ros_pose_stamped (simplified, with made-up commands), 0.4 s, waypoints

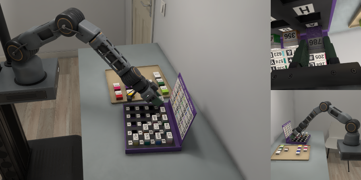R 666 -250 75, 68 -7 -73, 11 99 0, 33. Base. Camera 383 -1138 804, 15 79 -59, 98 -18 2
pose: {position: {x: 0.6662, y: -0.2501, z: 0.0747}, orientation: {x: 0.050, y: 0.928, z: -0.019, w: 0.369}}
gripper: {position: 0.0334}
base: {forward: 0.0000, left: 0.0000, turn_left: 0.000}

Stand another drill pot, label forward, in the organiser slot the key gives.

pose: {position: {x: 0.6660, y: -0.2502, z: 0.0639}, orientation: {x: 0.050, y: 0.928, z: -0.020, w: 0.369}}
gripper: {position: 0.0296}
